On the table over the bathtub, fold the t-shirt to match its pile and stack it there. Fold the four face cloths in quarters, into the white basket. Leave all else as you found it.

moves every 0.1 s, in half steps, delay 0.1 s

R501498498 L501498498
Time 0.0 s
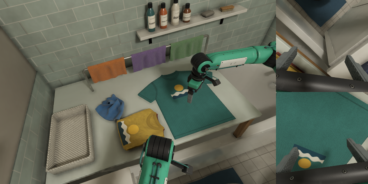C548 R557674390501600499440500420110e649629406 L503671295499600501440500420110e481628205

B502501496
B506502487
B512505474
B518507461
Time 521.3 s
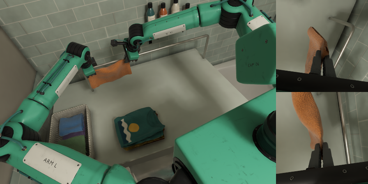C548 R467634426459585533474454585005e581567398 L423631408486588545460453579006e406593293

R502498501
hold
hold
hold
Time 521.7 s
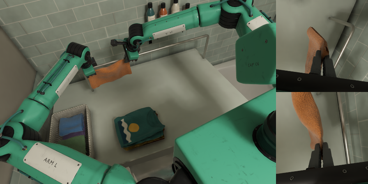C548 R467634426459585533474455585005e581568398 L423632408486588545460453579006e406593293

B500498497
B498487486
B496472470
B495462459
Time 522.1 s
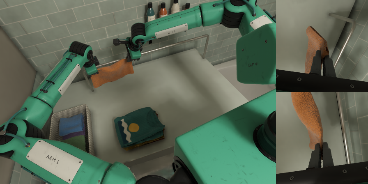C548 R482634433462585536479454586005e592568399 L437632417490588546465453581006e413593302

B495462459
B497473471
hold
hold
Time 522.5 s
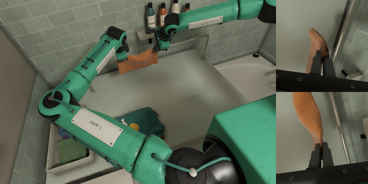C548 R507634443463585538485455588005e615568399 L461631430491588546471453584006e428593318

hold
L498500499501500498500
hold
L521492503
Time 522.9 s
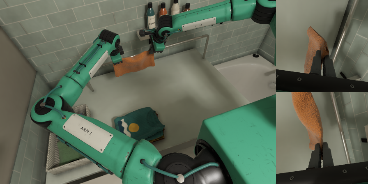C548 R503634442464585538484454588005e614568399 L457632429492588547470453583006e427593318

hold
hold
hold
hold
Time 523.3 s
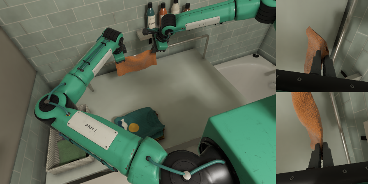C548 R504634442464585538484454588005e614568399 L458632429492588547470453583006e427593317

hold
hold
hold
hold
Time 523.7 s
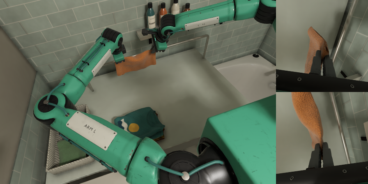C548 R504634442464585538485454588005e614568399 L459632429492588547470453583006e427593318

hold
hold
hold
hold
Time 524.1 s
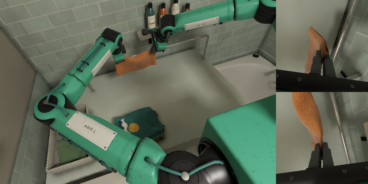C548 R504634442464585538485454588005e614568399 L458632429492588547470453583006e427593317

hold
hold
R515504500 L513504500
R529512504 L527512504
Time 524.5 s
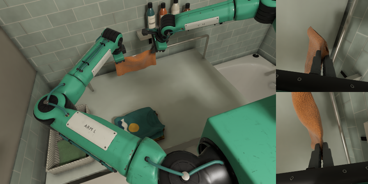C548 R505635442464585538485454588005e615568399 L459632429492588547470453583006e428593318

R544522509 L542520508
R552528511 L550526512
R557530511 L552530511
R557530511 L552530511
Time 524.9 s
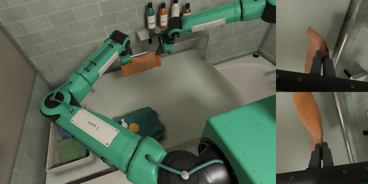C548 R515640444464585538485454588005e624569401 L468638432492588546470453583006e430596323

R555530510 L551528508
R553530509 L551530508e521510532
R553530509 L553530509e523506532
R555530510 L553530509
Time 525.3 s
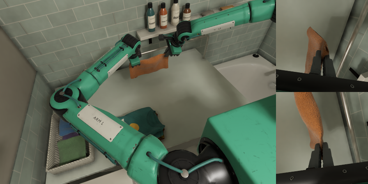C548 R526647447464585538485454588005e633572403 L479645434492588547470453583006e434597329

R555532510e536512503 L553528509
R553530509500502500500 L553530509
R555528510 L551530508
R555528510 L552528511502502501500
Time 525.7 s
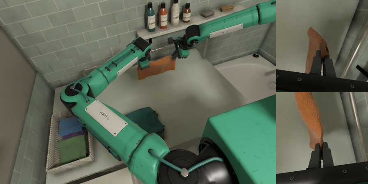C548 R538654449464585538485454588005e642574403 L490652436492588546470453583006e440600335

R555530510 L555526510
R555530510 L555528510502500501500
R553530509502500501500 L553530509
R551532508 L552532506502500501500
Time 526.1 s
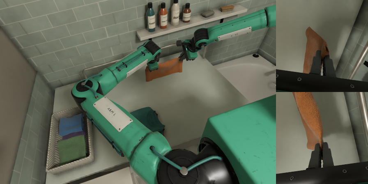C548 R551662452464585539485454587005e652578403 L503660439492588548471452583006e446604342

R549536503e531520499 L547536502
R545540499502502501500e525516498 L543540498502500501500
R537544491504502502500 L538544489504500502500
R531548481504502500500 L533546480506500501500e512524508
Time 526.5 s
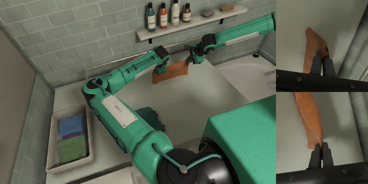C548 R560672451464584541486452587005e659582402 L513669438491586549471450582006e451609346

R525546474506502501500 L527544475506500501500e507522503
R523546469507502503500 L521546468505500503500e504528500
R520544465507502503500 L519546463507500503500e500530496
R519542463507502503500 L518542460507500503500
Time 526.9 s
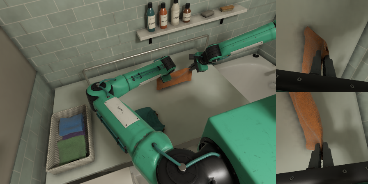C548 R564681446463581545488448585005e664589402 L517678433489584553471446579006e451614346

R517540457508502502500 L517538459508500502500
R515540454508502502500 L516538457508500502500
R512536455509504504500 L515538452509500504500
R514536456509504504500 L514534451509500504500
